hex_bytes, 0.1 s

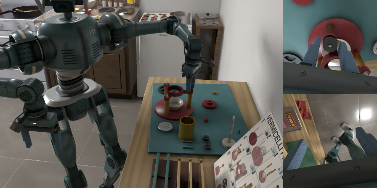R -333 594 690, -1 100 -1, -99 -1 13, 96. L 224 617 1119, 0 100 0, -53 0 -85, 35. Base. Camera 1608, -1 50 86, 100 1 0

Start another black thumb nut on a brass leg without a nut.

80080080080080080020C83E84579A7FF7FF79C996800800800
